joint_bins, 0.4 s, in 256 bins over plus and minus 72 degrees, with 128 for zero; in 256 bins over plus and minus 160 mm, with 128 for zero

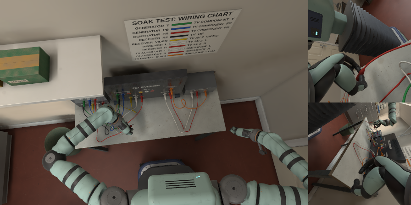R joints 90 128 -114 130 147 -28 -99, 343 -400 124, 39 -12 -91, 29 96 0, 9, tips 14 24 91, 15 54 92, 5 37 62. L joints 69 72 -66 110 145 -81 -91, 418 173 113, 24 -29 -93, 85 52 6, 1, tips 14 -29 90, 16 -48 92, 6 -37 54. Torso joints 199. Base. Camera 226 63 1218, 28 -3 -96, -11 -99 0

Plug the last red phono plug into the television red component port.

128 128 127 128 128 128 127 27 128 128 128 128 128 128 128 128 128 137 128 122 129 109 146 154 0 128 129 129 128 128 128 128 128 128 129 128 128 128
